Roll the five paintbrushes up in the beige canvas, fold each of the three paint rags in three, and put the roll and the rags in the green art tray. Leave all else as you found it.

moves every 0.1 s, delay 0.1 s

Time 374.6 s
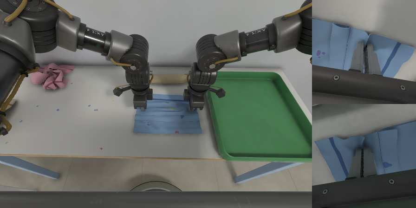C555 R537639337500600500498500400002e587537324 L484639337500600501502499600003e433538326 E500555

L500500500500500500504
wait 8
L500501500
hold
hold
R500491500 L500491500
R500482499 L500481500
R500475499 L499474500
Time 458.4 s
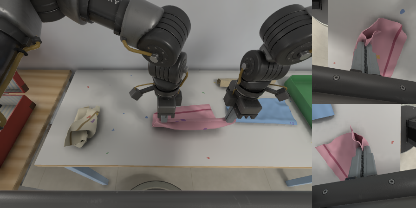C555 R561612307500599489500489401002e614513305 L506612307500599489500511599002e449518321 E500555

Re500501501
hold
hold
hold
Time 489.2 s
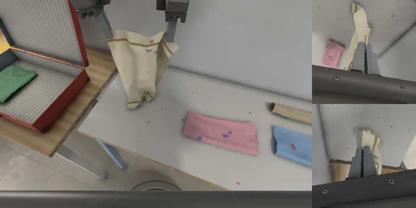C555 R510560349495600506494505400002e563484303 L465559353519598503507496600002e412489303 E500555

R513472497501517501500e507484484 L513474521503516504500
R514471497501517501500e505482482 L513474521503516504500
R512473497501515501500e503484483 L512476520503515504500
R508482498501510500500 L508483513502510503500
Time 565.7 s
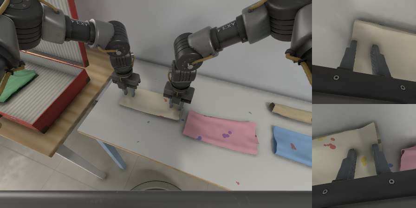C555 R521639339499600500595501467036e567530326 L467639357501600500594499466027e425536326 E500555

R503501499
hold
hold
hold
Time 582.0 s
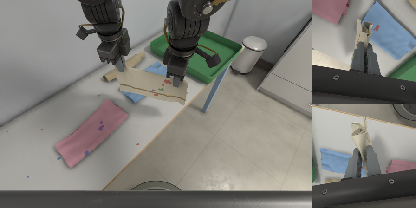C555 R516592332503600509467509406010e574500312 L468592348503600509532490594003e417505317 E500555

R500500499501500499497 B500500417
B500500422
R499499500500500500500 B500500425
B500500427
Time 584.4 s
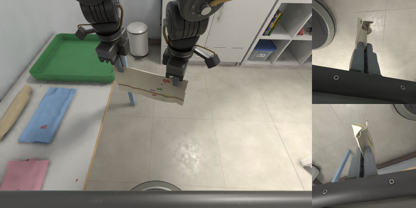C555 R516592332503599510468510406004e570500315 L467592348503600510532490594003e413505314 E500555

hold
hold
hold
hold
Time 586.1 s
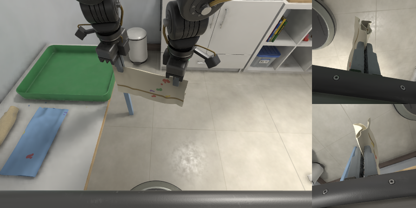C555 R516591332503599510468510406004e570500315 L468591348503599510532490594003e413505315 E500555

B569500498
B572500498
B575500498
B575500498
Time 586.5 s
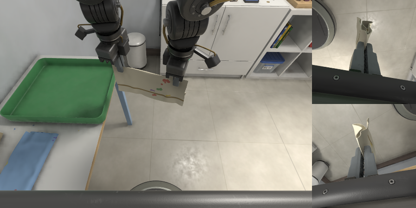C555 R516591332503599510468510406004e570501311 L468591348503599510532490594003e413505311 E500555

B576500499
B576500499
B575500498
B573500498
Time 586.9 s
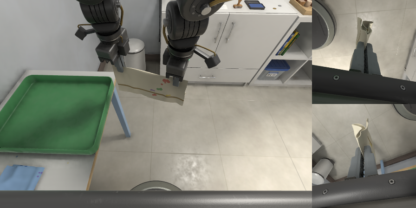C555 R516592332503599510468510406004e570500314 L468592348503600509532490594003e413505314 E500555

B571500498
B568500499
B564500499
B559500499
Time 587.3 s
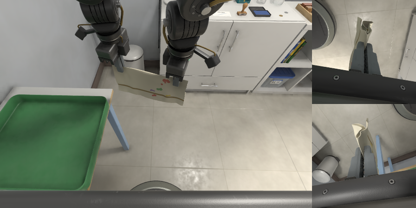C555 R516592332503600510468510406004e570500314 L468592348503600509532490594003e413505314 E500555

B554500498
B548500499
B541500499
B535500499
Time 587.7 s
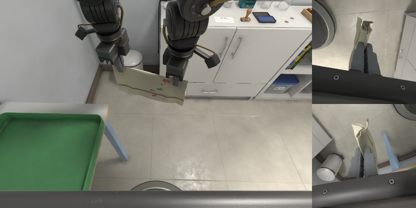C555 R516592332503600510468510406004e570500312 L468592348503600509532490594003e413505311 E500555

B528500499
B521500500
B513500500
hold
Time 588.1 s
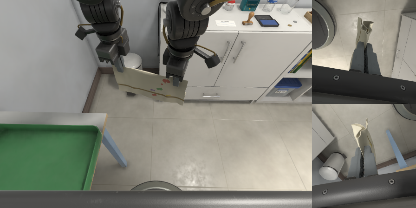C555 R516592332503600509468510406004e570500314 L468592348503600509532490594003e413505313 E500555

B501500504
B499500510
B500500518
B500500525
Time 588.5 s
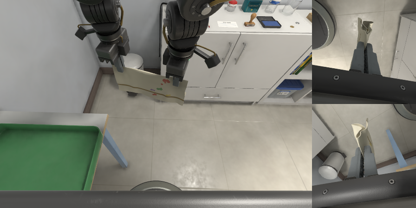C555 R516592332503599510468510406004e570500315 L467591348503599510532490594003e413505314 E500555

B500500533
R499500500 L498500500 B499500539
B500500545
B500500551
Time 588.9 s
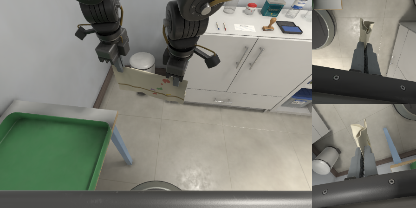C555 R516592332503599510468510406004e570501315 L467592348503600510532490594003e413505314 E500555

R499500500 B500500557
B500500563
B500500568
B500500573
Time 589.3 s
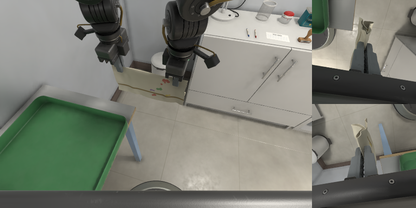C555 R515592332503599510468510406004e570501314 L467592348503600509532490594003e413505314 E500555

L499500499 B500500577
R499499500500499500500 L499500499500499500500 B500500580
B500500584
B500500585
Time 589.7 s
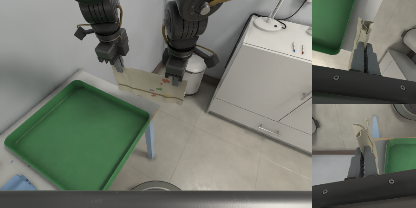C555 R515592332503600510468510406004e570500314 L467592348503600509531490595003e413505314 E500555

R500500499 B500500588
B500500588
B500500588
B500500590
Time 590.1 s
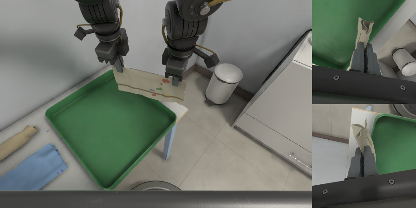C555 R515592332503600510468510406004e570501315 L467592348503600509531490595003e413505314 E500555

B500500589
B500500587
B500500586
B500500584
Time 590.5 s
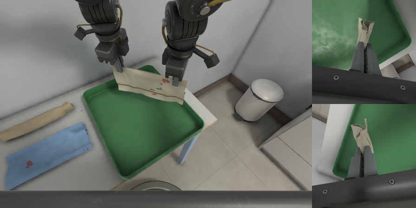C555 R515592332503600510468510406004e570501315 L467592348503600509531490595003e413505314 E500555

B500500581
B500500576
B500500571
B499500567
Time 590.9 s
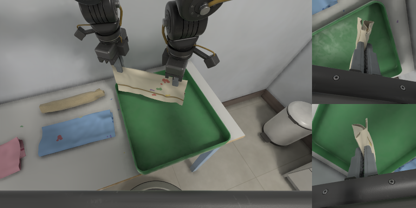C555 R515592332503600510468510406004e570501315 L467592348503600509531490595003e413505314 E500555

B499500562
B500500557
B501500550
B500500544
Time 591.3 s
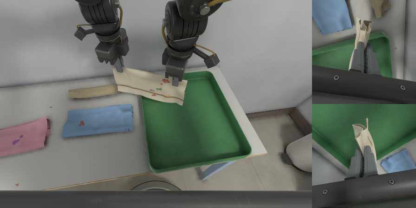C555 R515592332503599510468510406004e572501314 L467592348503599510531490595003e415505316 E500555

B500500537
L502499500 B500500531
R501499499 B500500524
R502500500 B500500516
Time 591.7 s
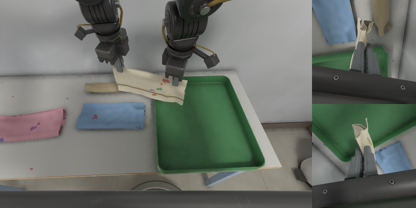C555 R515592332503599510468510406004e571501314 L467592348503600510531490595003e414505315 E500555

L501500500 B500500508
hold
hold
hold
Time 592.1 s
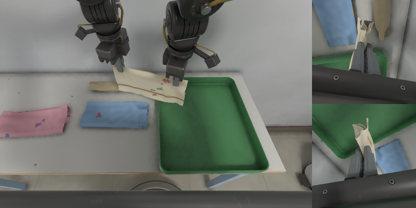C555 R516592332503600510468510406004e570501315 L467592348503600509531490595003e413505314 E500555

hold
hold
hold
hold
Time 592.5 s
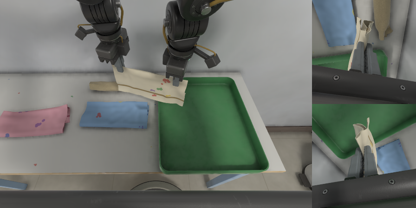C555 R516592332503600510468510406004e571501315 L467592348503600509531490595003e413505314 E500555

hold
hold
hold
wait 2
R514502506500498500500 L513502502500498500500
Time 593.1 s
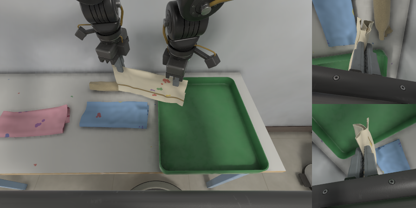C555 R516592332503600510468510406004e570501315 L467592348503600509531490595003e413505314 E500555

R527503513500495500500 L526504505500495500500
R537505517500494500500 L535505506500494500500
R537505518500494500500 L535504507500494500500
R536505517500494500500 L534504506501494500500
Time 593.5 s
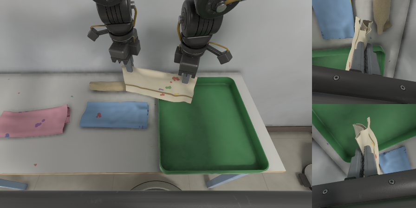C555 R527593338502600510475510404004e581503314 L478593350502600509525490596003e423507317 E500555

R534504517500493499500 L532505505501494500500
R534505517501493499500e526503494 L533505505501494500500
R535505517501494500500e524502493 L534505506500494500500
R536505517501494500500 L534505507500494499500
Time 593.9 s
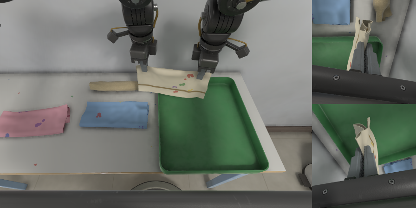C555 R541595345501599510484510402004e592504312 L492595353501600510517490598003e438510319 E500555

R537504517500494500500 L534504507500493499500
R536504517500494500500 L534504506501494500500
R535504517500494500500 L534505506501494500500
R536505516500494499500 L534505506501494500500e540507494
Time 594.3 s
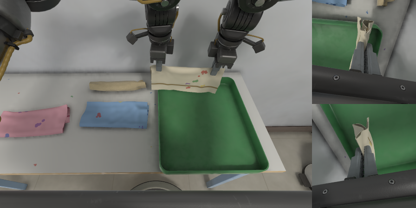C555 R555597351500599510491510401004e602507310 L505597355501599510508490599003e453514319 E500555

R535505517500494499500 L534505506500494500500
R535505517501494499500 L533504506500494500500
R533504516501494500500 L531505505500494499500
R522502510 L520503504
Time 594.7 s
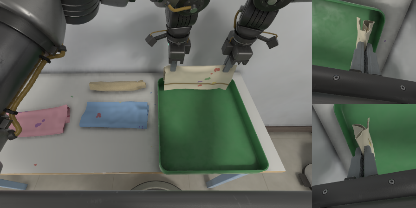C555 R568599358500599510500510401004e608510308 L518599358500600510500490600003e468518315 E500555

R509501504500498500500 L509501501501498500500
hold
L498499500
R499499500
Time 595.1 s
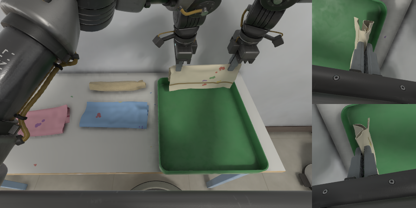C555 R571600359500599510502510401004e609511307 L520599358500599511498489599003e472519314 E500555

hold
hold
hold
R499507500 L499508500
